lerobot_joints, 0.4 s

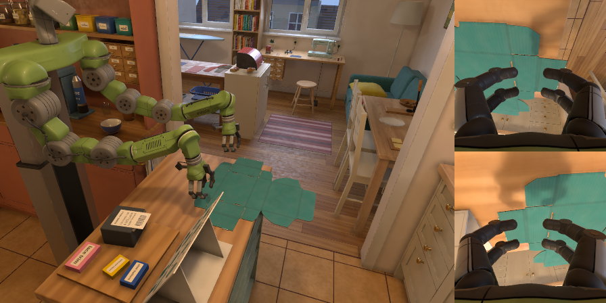R joints -5 19 59 35 44 -121 -32, 664 -137 89, 24 6 -97, 17 98 11, 37, tips 18 -26 131, 18 26 130, -18 26 130, -18 -26 130. L joints 5 48 17 47 52 -123 -59, 723 212 88, 21 -14 -97, 17 98 -11, 36, tips 18 26 130, 18 -26 131, -18 -26 131, -18 26 131. Torso joints 726. Base. Camera 883 -1008 808, -13 85 -51, 98 17 3
{"right_j1.pos": -4.9, "right_j2.pos": 18.8, "right_j3.pos": 58.8, "right_j4.pos": 34.6, "right_j5.pos": 44.0, "right_j6.pos": -121.1, "right_j7.pos": -32.4, "right_grip.pos": 29, "right_thumb_x.pos": 18.4, "right_thumb_y.pos": -26.3, "right_thumb_z.pos": 131.0, "right_index_x.pos": 18.4, "right_index_y.pos": 26.3, "right_index_z.pos": 130.2, "right_middle_x.pos": -18.4, "right_middle_y.pos": 26.3, "right_middle_z.pos": 130.2, "right_ring_x.pos": -18.4, "right_ring_y.pos": -26.3, "right_ring_z.pos": 130.2, "left_j1.pos": 4.9, "left_j2.pos": 47.6, "left_j3.pos": 16.7, "left_j4.pos": 46.5, "left_j5.pos": 51.9, "left_j6.pos": -123.1, "left_j7.pos": -58.9, "left_grip.pos": 29, "left_thumb_x.pos": 18.4, "left_thumb_y.pos": 26.0, "left_thumb_z.pos": 130.4, "left_index_x.pos": 18.4, "left_index_y.pos": -26.1, "left_index_z.pos": 130.5, "left_middle_x.pos": -18.4, "left_middle_y.pos": -26.1, "left_middle_z.pos": 130.5, "left_ring_x.pos": -18.4, "left_ring_y.pos": 26.1, "left_ring_z.pos": 130.5, "t1.pos": 726.5, "forward.pos": 0.0, "left.pos": 0.0, "turn_left.pos": 0.0}

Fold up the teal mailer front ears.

{"right_j1.pos": -6.4, "right_j2.pos": 18.5, "right_j3.pos": 51.5, "right_j4.pos": 34.2, "right_j5.pos": 40.1, "right_j6.pos": -113.0, "right_j7.pos": -35.8, "right_grip.pos": 29, "right_thumb_x.pos": 18.4, "right_thumb_y.pos": -26.8, "right_thumb_z.pos": 130.8, "right_index_x.pos": 18.4, "right_index_y.pos": 25.9, "right_index_z.pos": 130.4, "right_middle_x.pos": -18.4, "right_middle_y.pos": 25.9, "right_middle_z.pos": 130.4, "right_ring_x.pos": -18.4, "right_ring_y.pos": -25.9, "right_ring_z.pos": 130.4, "left_j1.pos": 4.1, "left_j2.pos": 47.4, "left_j3.pos": 10.8, "left_j4.pos": 43.8, "left_j5.pos": 45.9, "left_j6.pos": -114.4, "left_j7.pos": -64.2, "left_grip.pos": 29, "left_thumb_x.pos": 18.4, "left_thumb_y.pos": 26.0, "left_thumb_z.pos": 130.4, "left_index_x.pos": 18.4, "left_index_y.pos": -25.7, "left_index_z.pos": 130.6, "left_middle_x.pos": -18.4, "left_middle_y.pos": -25.7, "left_middle_z.pos": 130.6, "left_ring_x.pos": -18.4, "left_ring_y.pos": 25.7, "left_ring_z.pos": 130.6, "t1.pos": 726.4, "forward.pos": 0.0, "left.pos": 0.1, "turn_left.pos": 0.0}
